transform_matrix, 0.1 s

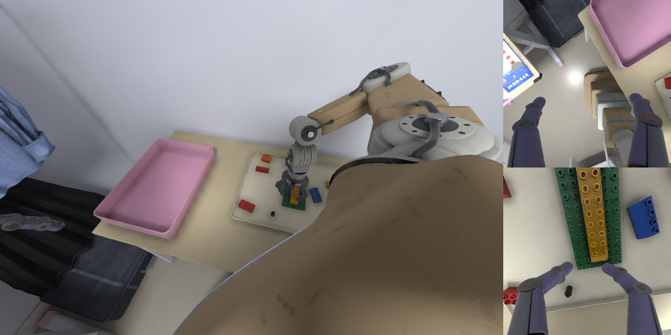R 199 -399 800, -2 -2 -100, -94 -34 3, 45, tips 0 -30 146, 0 31 147. L 400 194 1090, 0 0 -100, 0 -100 0, 126, tips 0 75 146, 0 -74 147. Base. Head -45 51. Camera 72 -56 1390, 44 -44 -78, -71 -71 0
right matrix: 0.336 -0.942 -0.024 0.199 -0.942 -0.335 -0.017 -0.399 0.008 0.028 -1.000 0.800; gripper: 0.045; thumb: 0.000 -0.030 0.146; index: 0.000 0.031 0.147
left matrix: 1.000 0.000 -0.002 0.400 0.000 -1.000 0.001 0.194 -0.002 -0.001 -1.000 1.090; gripper: 0.126; thumb: 0.000 0.075 0.146; index: 0.000 -0.074 0.147
base: 0.000 0.000 0.000
head: -0.784 0.891

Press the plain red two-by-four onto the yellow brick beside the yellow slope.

right matrix: 0.015 -1.000 -0.025 0.221 -1.000 -0.015 -0.004 -0.369 0.004 0.025 -1.000 0.806; gripper: 0.044; thumb: 0.000 -0.030 0.145; index: 0.000 0.030 0.147
left matrix: 1.000 0.000 -0.004 0.400 0.000 -1.000 0.001 0.194 -0.004 -0.001 -1.000 1.089
